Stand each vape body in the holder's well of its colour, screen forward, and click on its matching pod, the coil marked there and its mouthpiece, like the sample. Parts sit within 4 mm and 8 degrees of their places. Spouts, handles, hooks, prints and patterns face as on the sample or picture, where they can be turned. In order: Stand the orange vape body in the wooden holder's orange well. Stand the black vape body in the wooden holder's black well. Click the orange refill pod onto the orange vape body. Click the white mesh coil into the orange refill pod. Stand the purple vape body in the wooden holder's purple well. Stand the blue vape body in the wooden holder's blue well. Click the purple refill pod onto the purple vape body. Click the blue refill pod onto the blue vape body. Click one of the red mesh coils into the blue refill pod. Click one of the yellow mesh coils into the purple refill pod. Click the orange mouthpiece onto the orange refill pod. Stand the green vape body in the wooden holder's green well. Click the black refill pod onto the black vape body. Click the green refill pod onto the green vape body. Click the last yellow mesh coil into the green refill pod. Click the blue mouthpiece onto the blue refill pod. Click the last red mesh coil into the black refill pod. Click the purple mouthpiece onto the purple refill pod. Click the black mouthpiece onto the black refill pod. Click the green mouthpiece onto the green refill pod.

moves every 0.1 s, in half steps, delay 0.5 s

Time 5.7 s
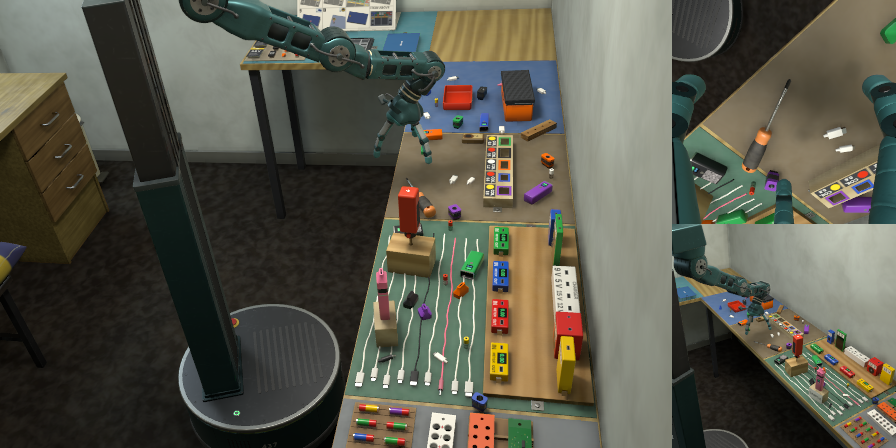C538 R524758661500600500599500516148t500416653i573542653m427542653e482675648

hold
R500500502500496498500t500506500i495497500m505497500
R502502504502492498500t500512500i490494500m510494500
R499514508503480494500t500511500i490494500m510494500
R499532514505466490500t500509500i491495500m509495500
R486546521503452486500t500506500i491495500m509495500
R473544525502442484500t500505500i491495500m509495500
R459540528499436486500t500505500i491495500m509495500
R453532527497434490500t500507500i491495500m509495500
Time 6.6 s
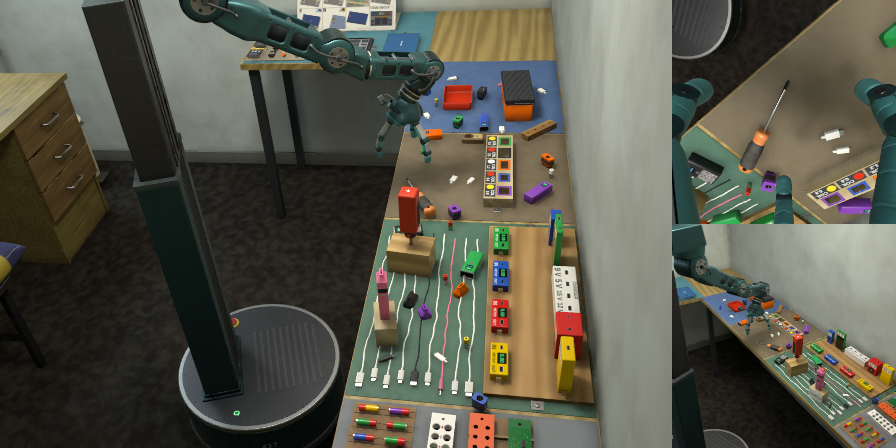C538 R524758661501600501598499520134t500425653i565538653m435538653e481676648

R453524529492434495500t500508500i496498500m504498500
R453520529490434499500t500508500i496498500m504498500
R451514531492434503500t500502500i499500500m501500500
R445508530491434505500t500496500i498499500m502499500
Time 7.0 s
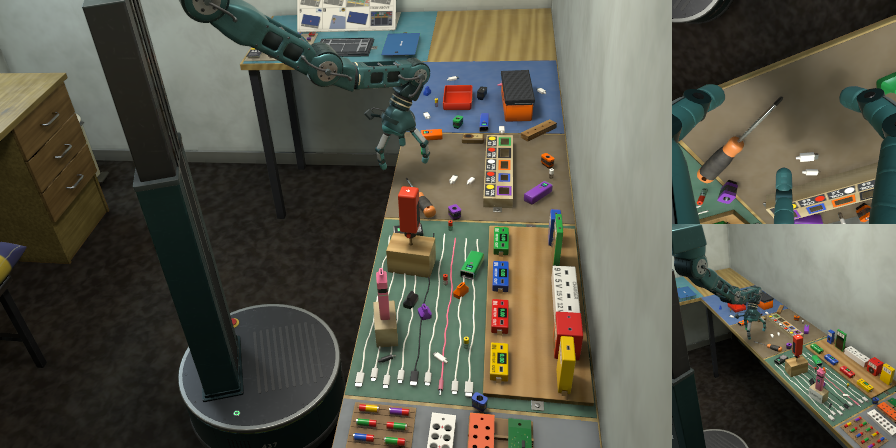C538 R519768667510599506580488558109t500434653i553531653m447531653e469689651

R439500530491434505500t500499500
R435496529493434505500t500505500
R437492528493438505500
R441488524493446505500t500501500i499499500m501499500
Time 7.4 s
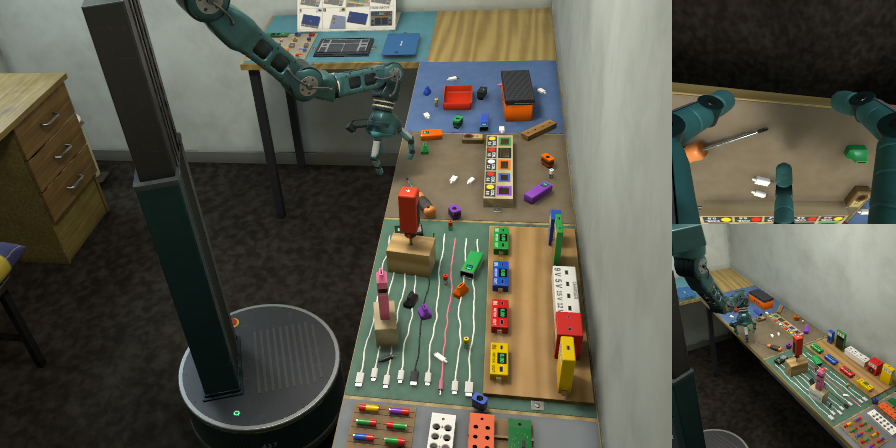C538 R509772673509599505544492589095t500443653i548528653m452528653e456697654

R454488517495460506500t500499500i498499500m502499500
R468492513497474506500t500502500i499500500m501500500
R483496506500488504500t500501500
R494498503500496502500t500501500i499500500m501500500
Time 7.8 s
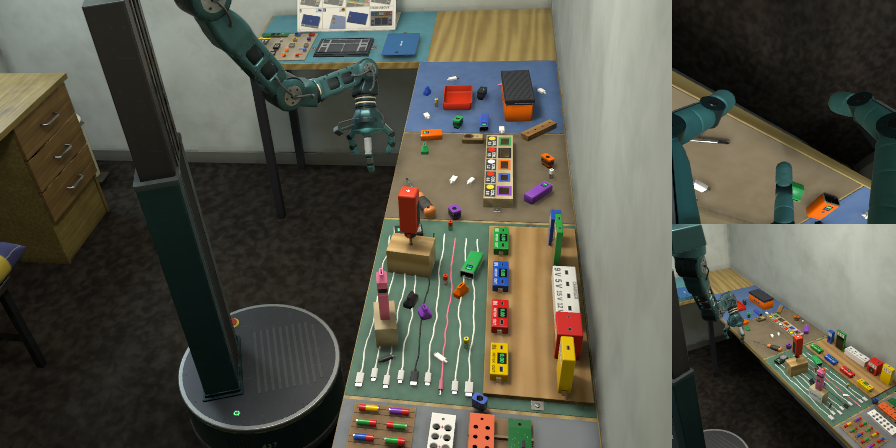C538 R498772678504600503504497600094t500444653i547527653m453527653e446702654

hold
Rt500501500i501500500m499500500
R500500500
B503500502
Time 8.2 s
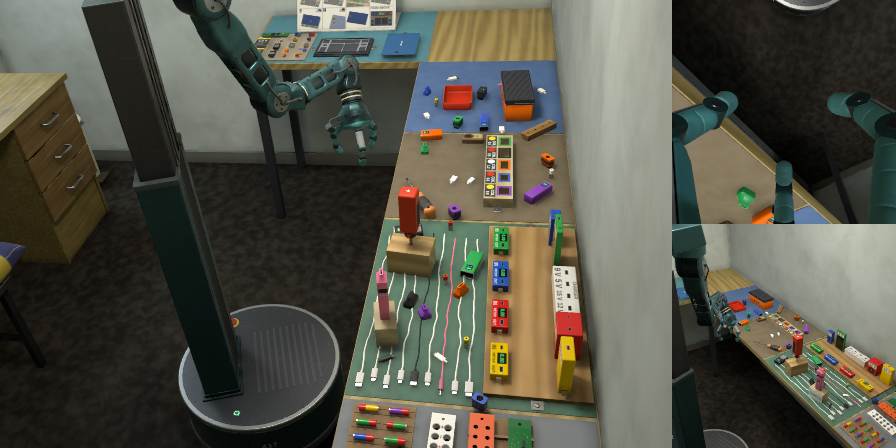C538 R489769681500600500478500597091t500445653i546526653m454526653e438706653

B513500506
B526500513
R506502501500500500500 B538501520
B548501526
R508504503 B558502529
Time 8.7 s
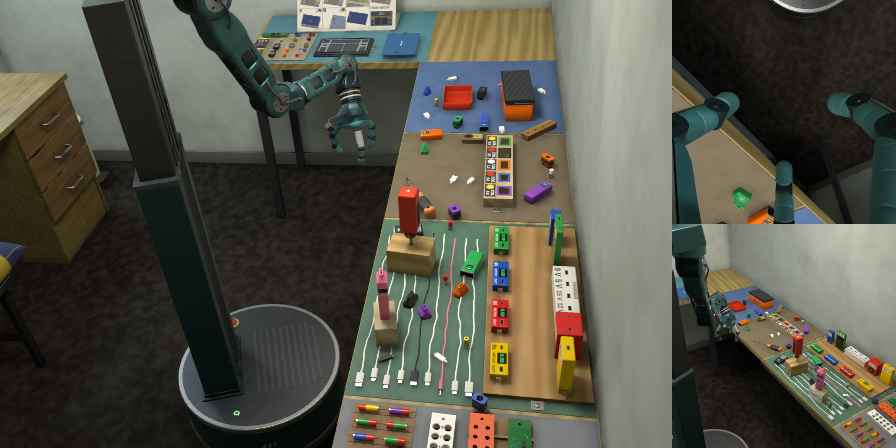C538 R488769682500600500477500597091t500446653i546527653m454527653e438706653

B564502531
B566502533
B566502533
B564502532
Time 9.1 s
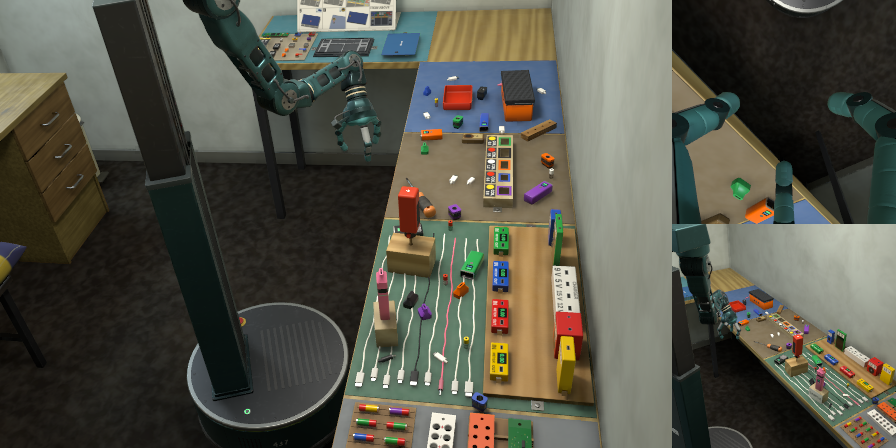C538 R495769686500600500474500597091t500446653i546527653m454527653e445706656

B560502530
B553501526
B543501521
B531501515
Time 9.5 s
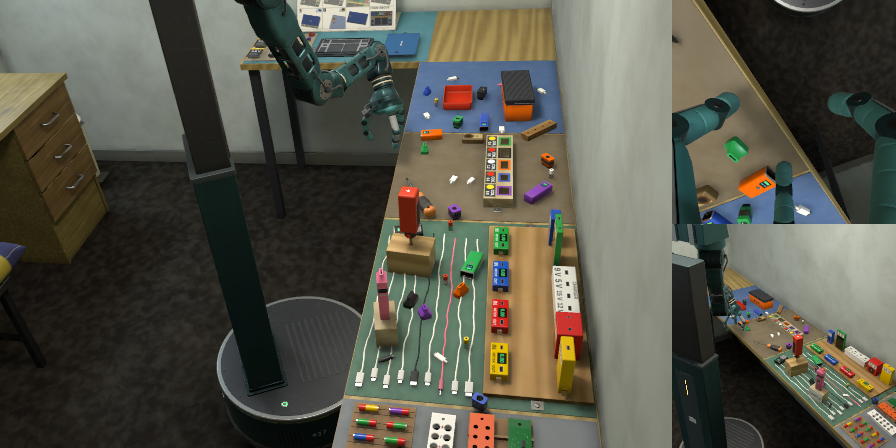C538 R515769700500600500465500594091t500446653i546527653m454527653e468706665

B517500509
R493496495
hold
hold
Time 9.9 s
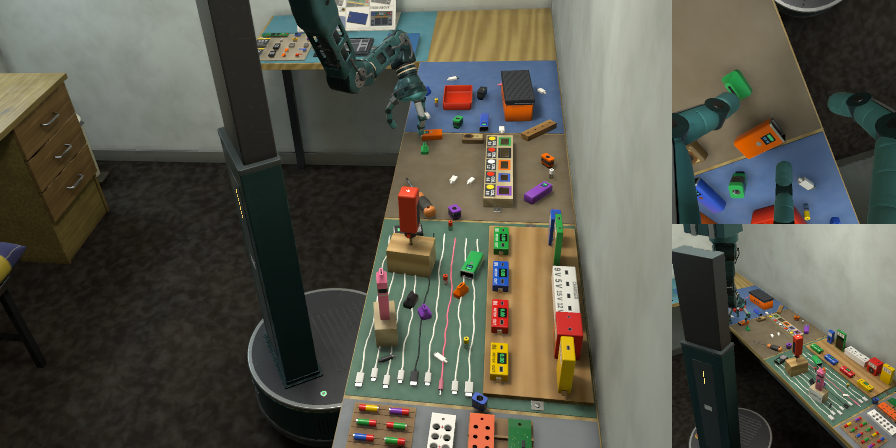C538 R535770717500600500457500590091t500446653i546527653m454527653e492706679

hold
hold
R501510503
R497516503
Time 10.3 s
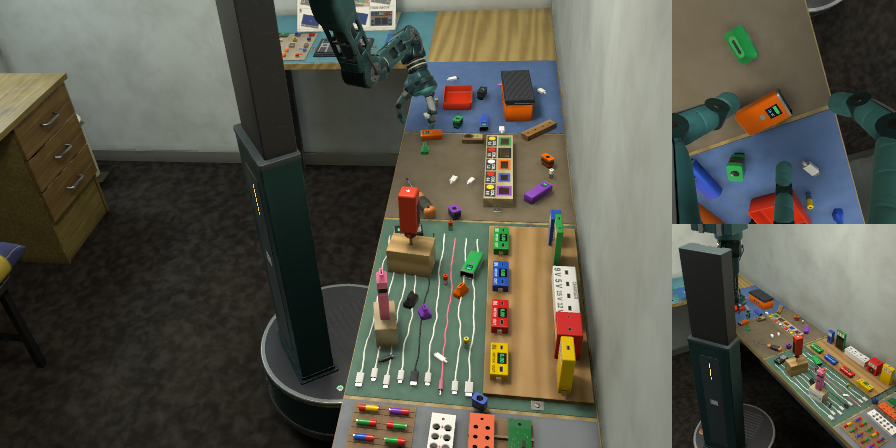C538 R539769722500600500454500589091t500446653i546527653m454527653e496706681

R495518502
R497516503
R499510502500498500500
R502504501
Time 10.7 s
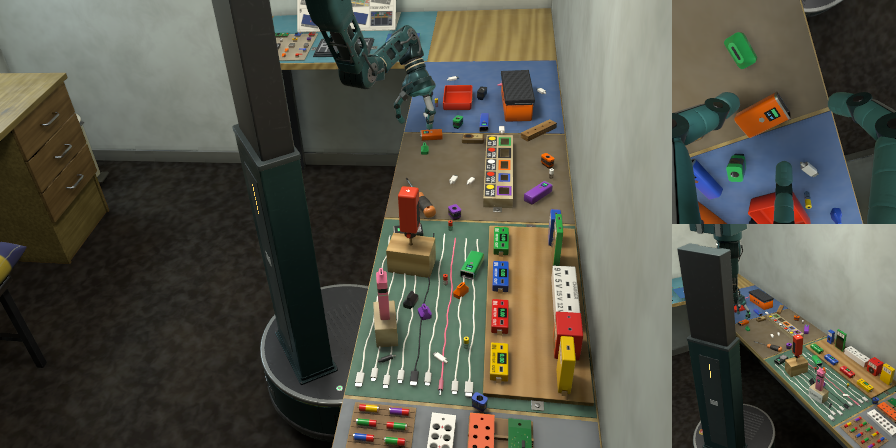C538 R538769721500600500455500589091t500446653i546527653m454527653e495706681

hold
hold
R498512499500502500500t500502500i498499500m502499500
R496524499500504500500t500508500i493496500m507496500
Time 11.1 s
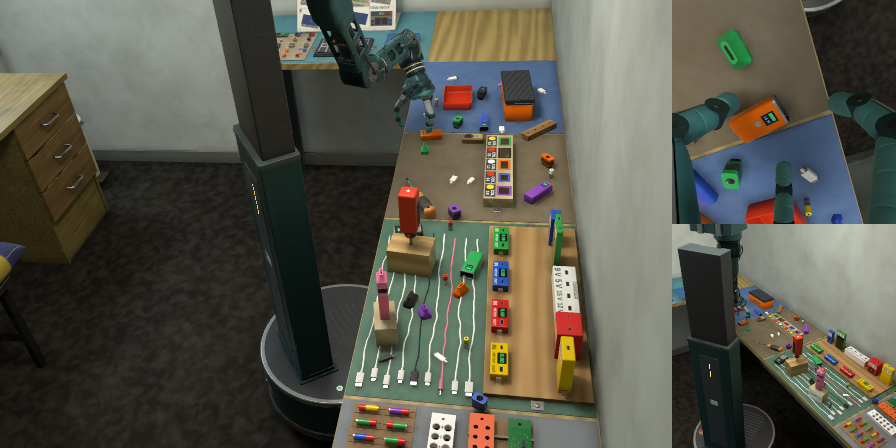C538 R538773722500600500455500589091t500446653i546527653m454527653e496706682

R498530499t500512500i490494500m510494500
R500532500t500512500i490494500m510494500
R500532500t500512500i489494500m511494500
R500528500t500513499i489494499m511494499
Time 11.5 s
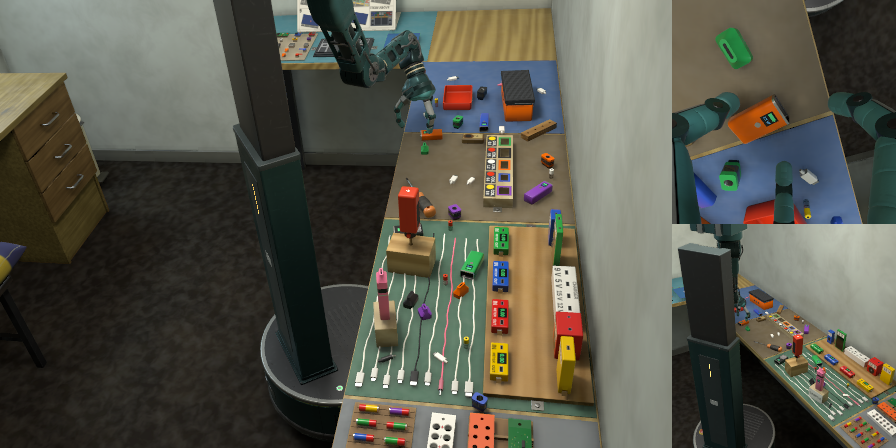C538 R538773722500600500454500589091t500446653i546527653m454527653e496706682

R500520500t500509499
R500514500t500502499i498499499m502499499
Rt500502500i499499500m501499500
R500502500t500503500i496498500m504498500
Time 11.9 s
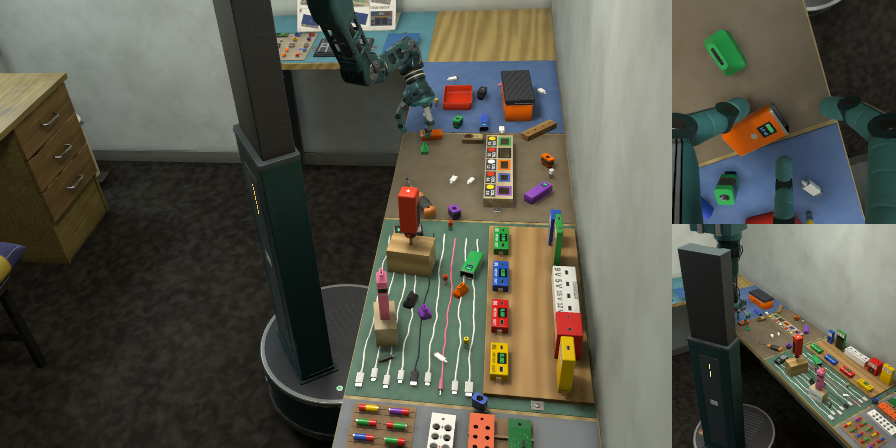C538 R538780722500600500455500589067t500459653i536521653m464521653e497705683

Ri497498500m503498500
Rt500501500i500500501m501500500
Ri501501500
hold
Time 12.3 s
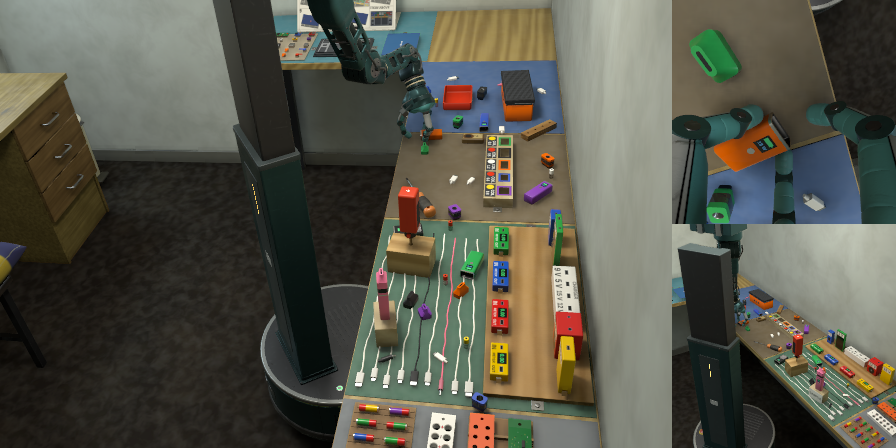C538 R538784722500600500455500589048t500469652i528516652m472516652e497704685

hold
R500498500
R500492500
R500484500
R500476500
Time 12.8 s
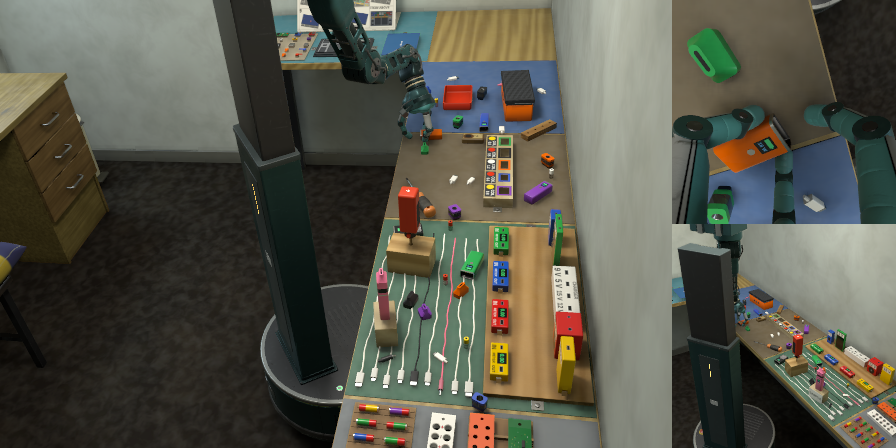C538 R538784722500600500455500589045t500470652i527515652m473516652e497704685

R500470500
R500466500
R500466500
R500468500i499499500m502499500
R500476500
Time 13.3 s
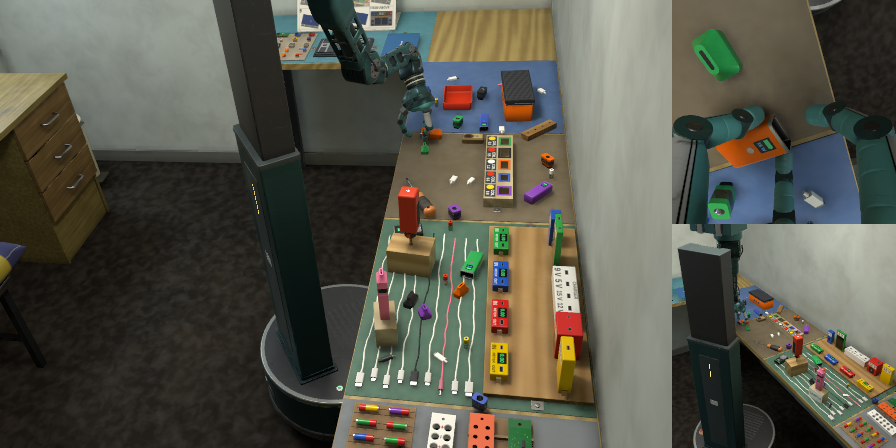C538 R537781722500600500455500589045t500470652i527515652m473516652e497705683

R500484500
hold
Rt500501500
hold
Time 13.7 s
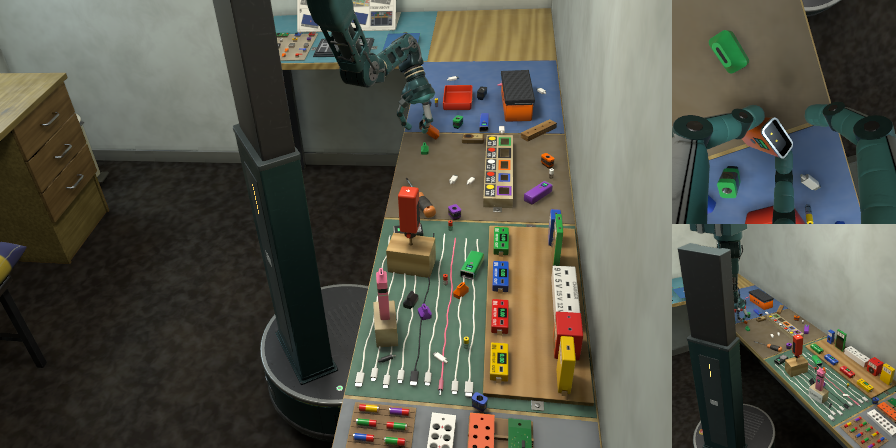C538 R537775722500600500455500589045t500470652i527515652m473516652e496705682

hold
R502488501t500505499i496498499m505497498
R505476498503500499500t500508497i491495497m510494496
R523468489509502488500t500511496i488493495m514492494
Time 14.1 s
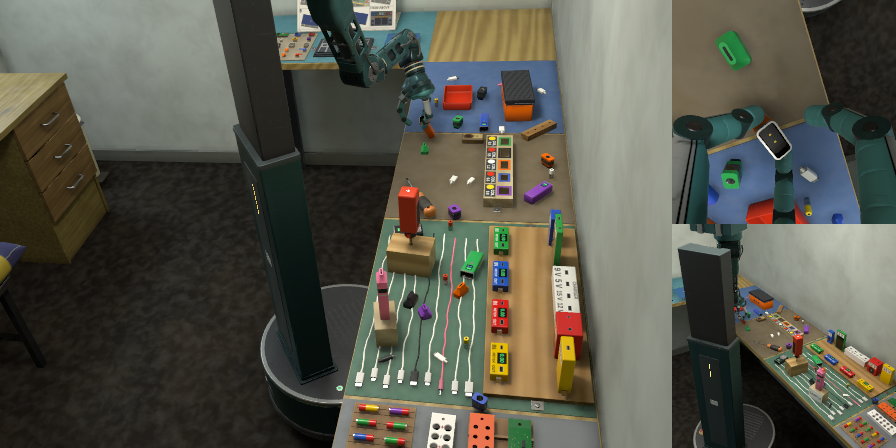C538 R537772722500600500455500589044t500470653i526515652m473516653e496706682

R546468478514508479500
R568474465522520470500t500511496i494496497m515492494
R580480454527534465500i497498499m514492495
R573486452528548470500
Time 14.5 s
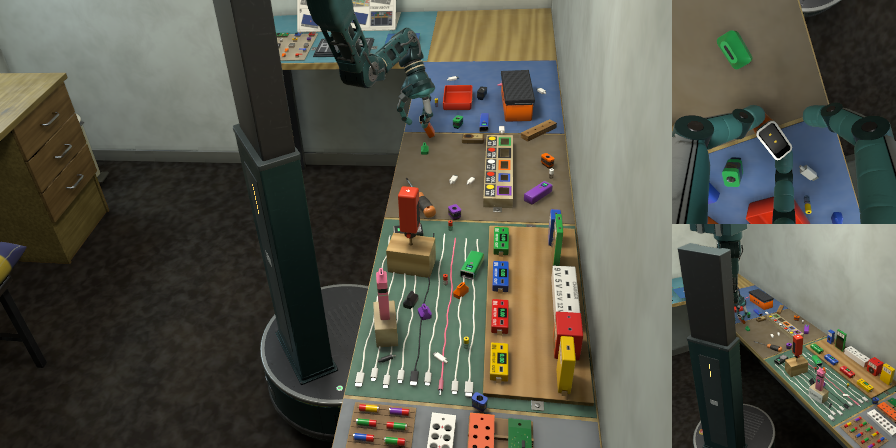C538 R538770722500600500455500589041t500471653i524514652m474515652e496706682

R557488455527560478500
R543492458524564485500
R534494459525564490500
R531494460526564492500
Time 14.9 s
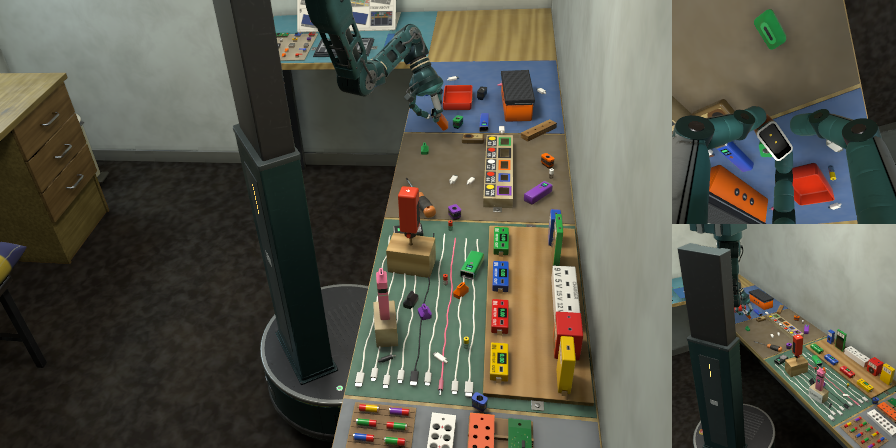C538 R549765717517598511464495593032t500472652i513508647m475515652e494708675

R529494460527564495500
R531494460529564496500
R533494461533564497500
R534492459533562497500
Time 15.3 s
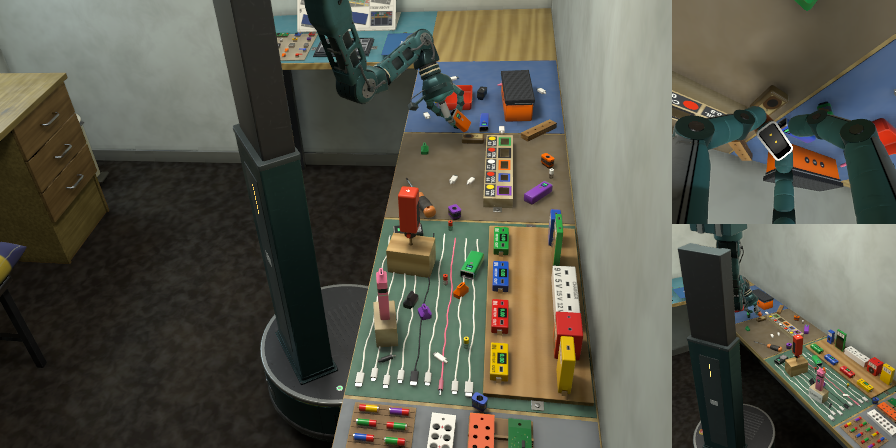C538 R562762707539590518509477597031t500472652i512507647m475515652e493710668

R534492459534562500500
R531490460533562501500
R531488460533562503500
R529488460532562505500
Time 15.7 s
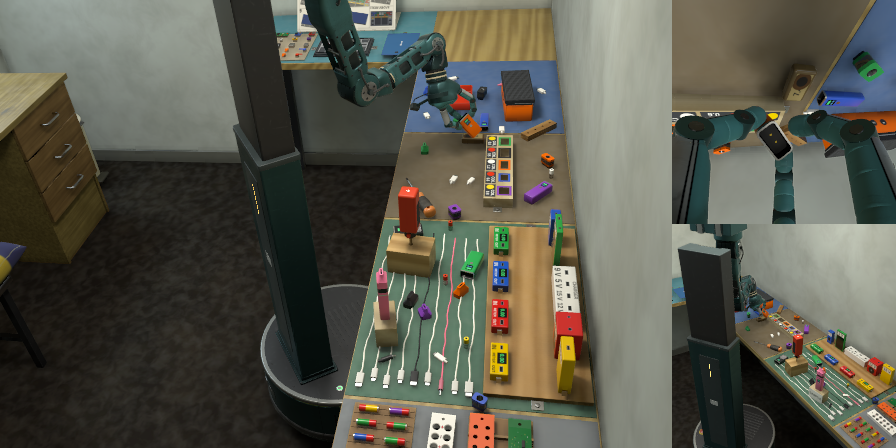C538 R569761698550585516549457576031t500472652i512507647m475515652e495710665

R529488460531562507500
R529488461531562507500
R531490460531562507500
R532492458531562509500
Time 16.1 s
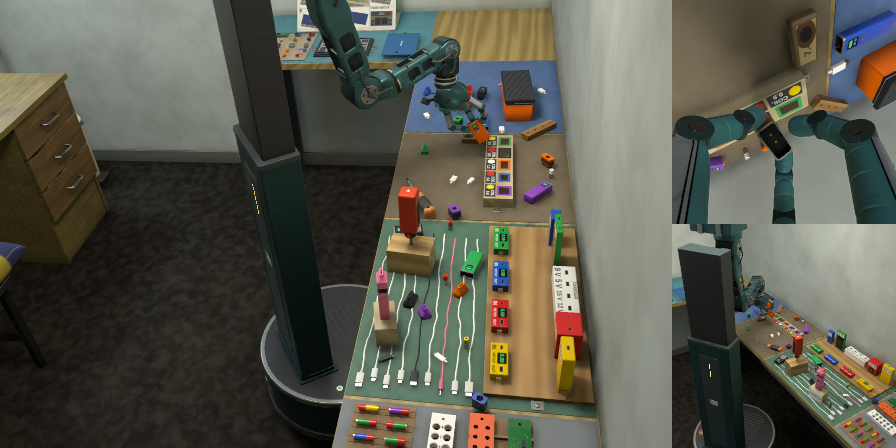C538 R575759691555582513573445541031t500472652i512507647m475515652e496710662

R532492458529564508500
R532492458527564508500
R532494458527564508500
R532494458527564508500
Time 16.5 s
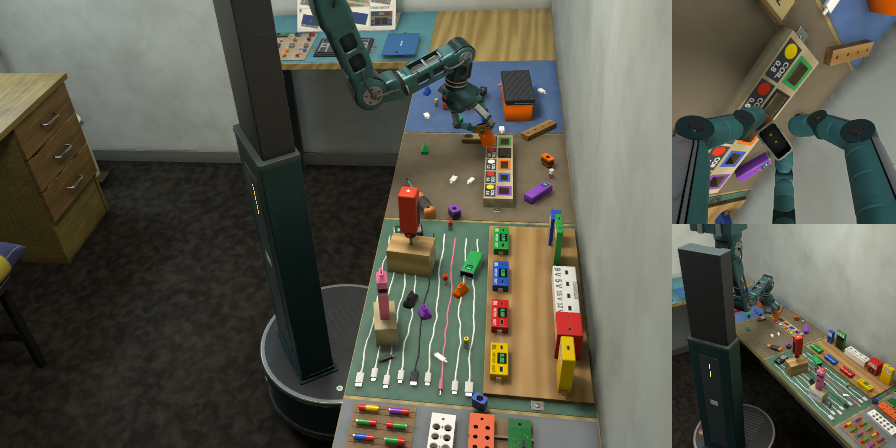C538 R582756681556583506583446485031t500472652i512507647m475515652e501709659

R532496458526564505500
R530498464520558503500
R523502470516550502500
R516504478512536502500
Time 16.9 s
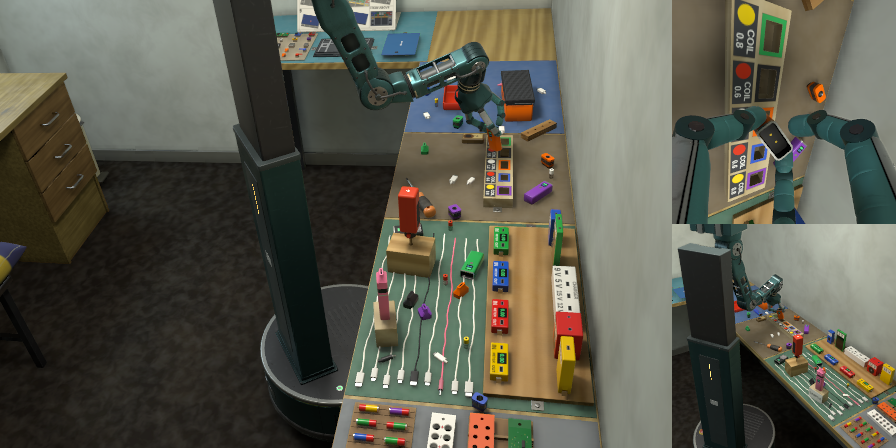C538 R588755673552585499571456445031t500472652i512507647m475515652e505708657

R509508486506522500500
R505506493
R501504498
R500500500500500500500
